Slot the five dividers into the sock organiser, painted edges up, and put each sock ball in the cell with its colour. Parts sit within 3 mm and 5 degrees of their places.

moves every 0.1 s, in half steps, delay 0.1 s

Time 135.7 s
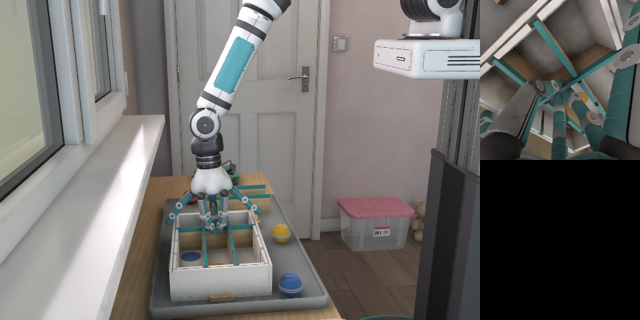C515 R484611500509599494511493401003t500491647i611464631m505507649r493508648l389464629e534464519

Rt500500499m502501498r498500499
Rt500500499i500500501r499500499
R501494502t500498499i499500502m502502499r498502499
R501488502t500494499i499500501m505506499r497505499
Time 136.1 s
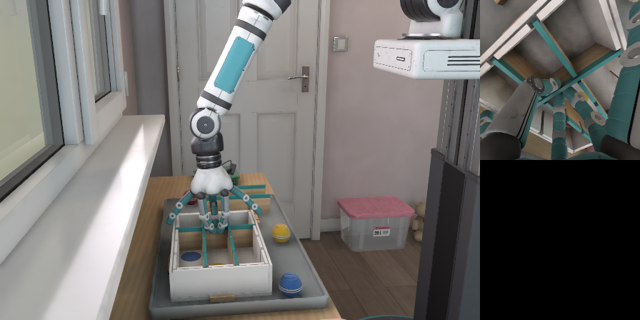C515 R484611500509599494511493401008t500488647i610465632m507509648r491509648l389464629e534464519

R502478501t500489499i502499498m506508499r495508499l499500500
R503468505t500489500m506509499r495509499l500500501
R506452523m505507500l500500501
R512442544501500502500m502504500l499500500
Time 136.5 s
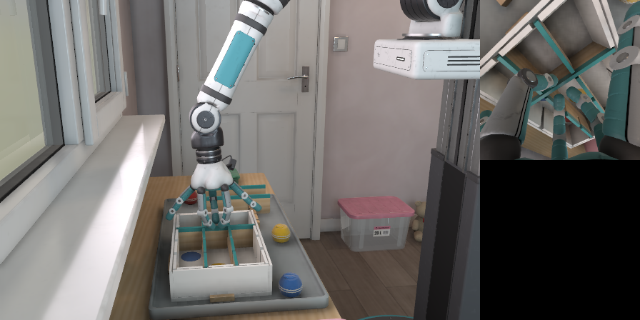C515 R485606501508599494511493401026t500478646i608465634m513517646r487516646l388463629e535457521

R516458570
R522482593503500503500
R524496601503500503500
R524498601503500503500
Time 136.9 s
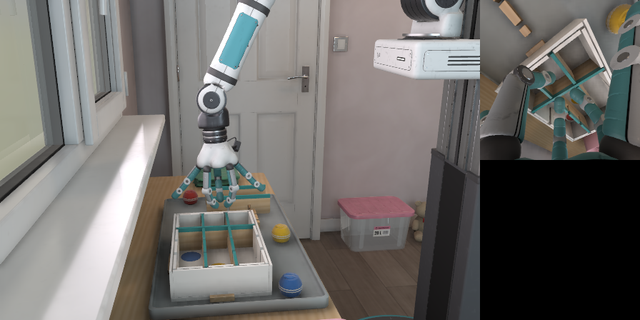C515 R488599518506600495511494401032t500476646i608465633m514519646r485519646l388464630e536448531

R524500601503500505500
R525500603505500505500
R524498601505500503500
R524500599503500503500
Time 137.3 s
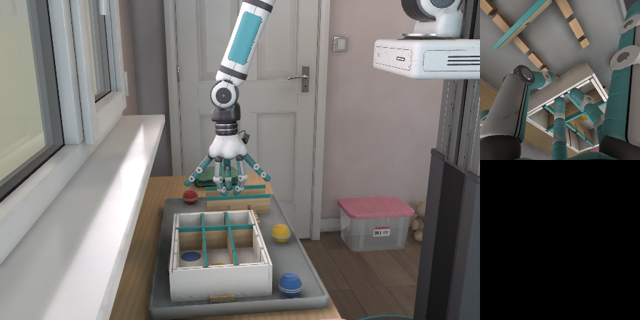C515 R493599540503600497511497401032t500476646i608465633m514519646r485519646l388464630e536445544

R523508595503500503500
R520516584503502503500
R514524554503500503500
R509524525
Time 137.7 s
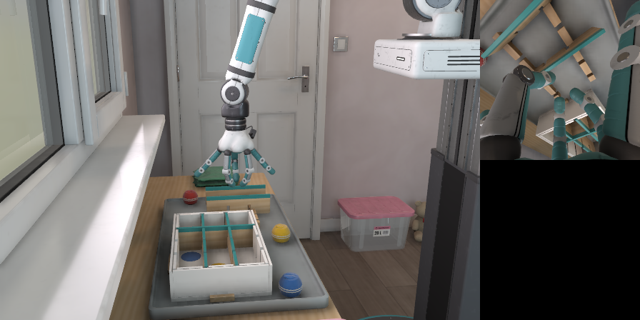C515 R497602559501600499511499401032t500476646i608465633m514519646r485519646l388464630e536446555

R503514505
R500502500
hold
hold
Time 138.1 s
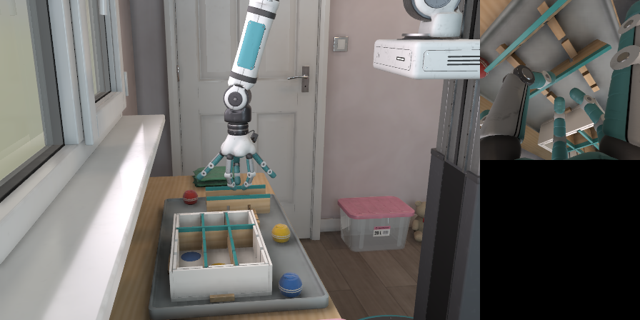C515 R498605560500600500511500401032t500476646i608465633m514519646r485519646l388464630e536448555

R502514501t500503500i504499496m498497500r502498500
R502530499t500504500m497496500r503497500
R502534499t500504500
R500528500t500504500m497496500r503497500
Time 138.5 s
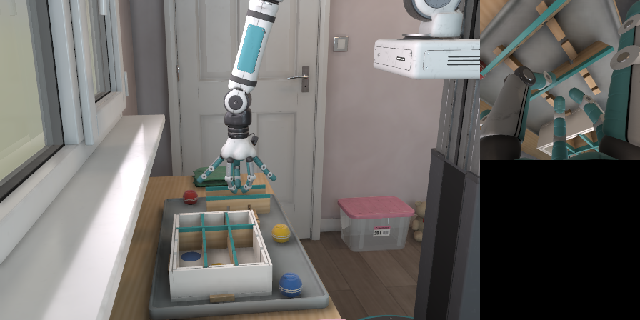C515 R498609560500600500511500401026t500479646i609465633m512517647r487517646l388464630e534452555

R502520501t500504500m497496500r503497500
R502512501t500504500m497496500r503497500
R501506502t500504500m497496500r503496500
Rt500504500m497496500r502496500
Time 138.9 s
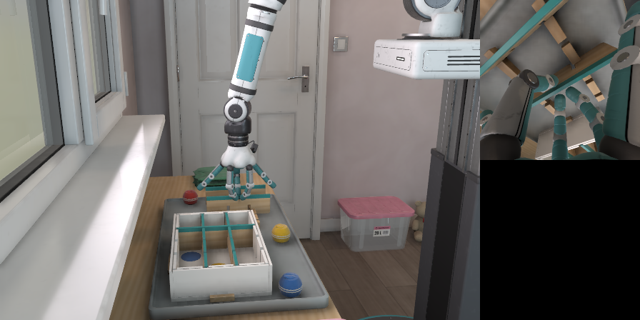C515 R498613560500600500511500401017t500483646i609465633m509513647r490514646l388464630e533455556

R502500499t500504500m497496500r502496500
R502500499t500505500m497495500r503496500
Rt500505500m497495499r503496500
R502500501t500505500m496494502r503496500
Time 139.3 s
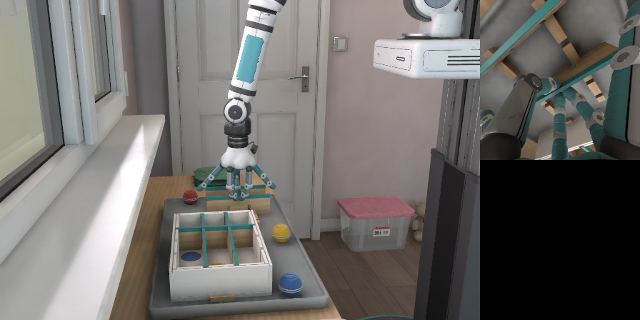C515 R498614560500600500511500401007t500488647i609465633m507509648r492510647l388464630e533456555

R502502501t500499500m499499499r504495500
Rt500502499m497496497r504496500
R502498501t500513492i503499498m491487488r508491492l501500501
R501490502t500524484i500499500m485481483r513483484l504501503
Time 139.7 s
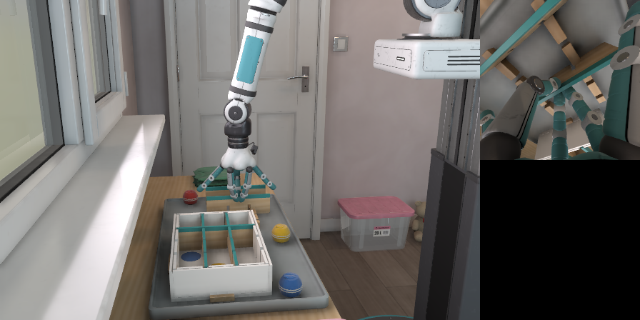C515 R498614560500600500511500401005t500488647i609465633m507507649r493507649l388464630e533456556

R501478502t500531476i496501503m481476477r517478477l507502506
R502466499t500529477i494502505r516479479l507502506
R501440498i494502505r516479480l506502505
R500418494t500528478i494502505l506502505
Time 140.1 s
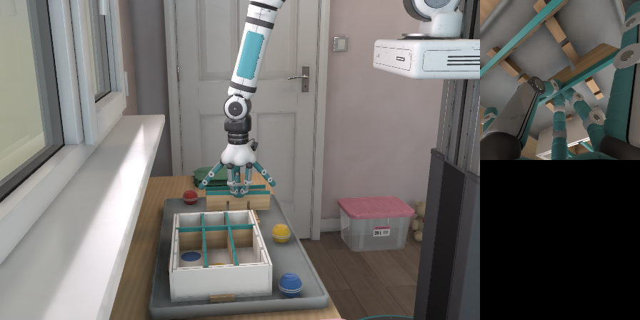C515 R498609560500600500511500401001t500491646i606466636m505507647r494507647l394465635e535449555

R497414472i494502504
R494426444
R489454420
R486480407499502498500i496501502l502501501
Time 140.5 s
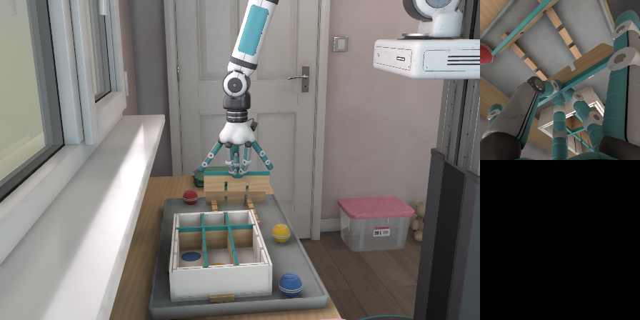C515 R496592552500600500511500401001t500491646i599468640m505507647r494507647l399467639e540437547

R486494398i495502503
R486496398499500498500
R488498400i495502502r516480480l503501502
R486498398l505501503
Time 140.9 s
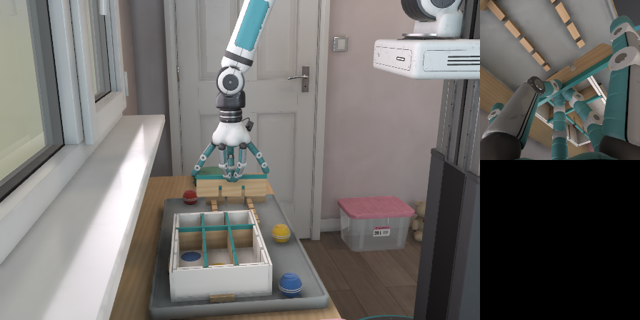C515 R493591529501600500511500401001t500491646i595469643m505507647r494507647l401468640e540438533

R486498398498500499500
R486498400i497501501r516480481l502501501
R486498400
R487498402m482475477l501501500
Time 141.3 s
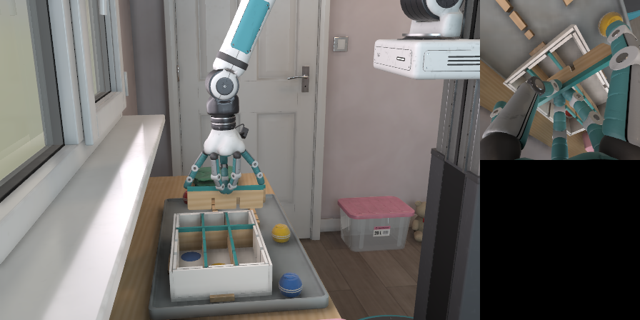C515 R490591506502600500511500401001t500491646i590471644m505507647r494507646l406469643e541442520

R488502406
R488506416498500499500l503501501
R491512442l504501502
R497516472
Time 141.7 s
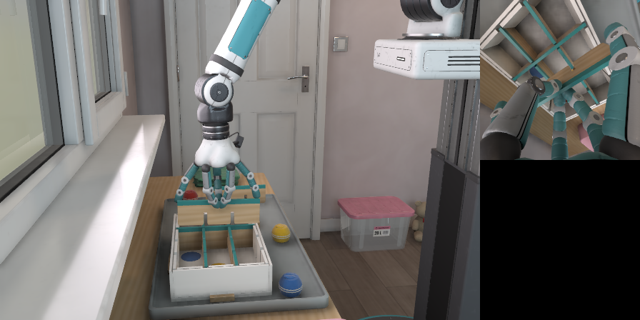C515 R486592486503600499511499401001t500491646i589471645m505507647r494507646l408470644e541449510

R500510492
hold
R502498501
hold
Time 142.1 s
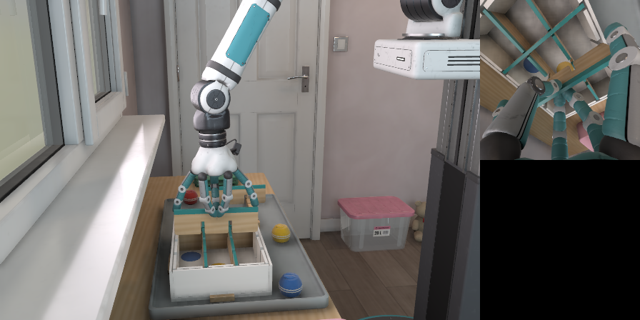C515 R486594484503600499511499401001t500491646i589471645m505507647r494507646l410471645e541450510

Ri507498496r516480482l492497495
Ri515495491l489496493
Ri516495490l487496492
Ri515495490l488496491
Ri511496491l489497491
